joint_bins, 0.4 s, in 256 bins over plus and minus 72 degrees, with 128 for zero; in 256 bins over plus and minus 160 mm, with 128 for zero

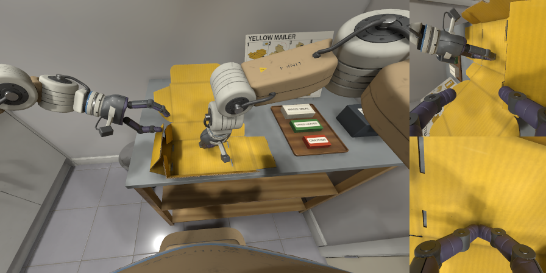R joints 101 2 -109 97 -68 -12 83, 425 -52 838, 32 7 -94, -20 98 0, 0, tips 0 -5 144, 0 4 145. L joints 85 49 -86 99 -38 30 65, 432 99 965, 3 -87 -49, -3 49 -87, 52, tips 0 34 146, 0 -34 146. Torso joints 442. Base. Head -5 52. Camera 102 -4 1304, 62 -5 -79, -8 -100 0

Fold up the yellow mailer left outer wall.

128 128 128 128 128 128 128 0 128 128 128 128 128 128 128 135 126 125 125 136 120 106 128 129 128 128 128 128 128 128 128 128 128 128
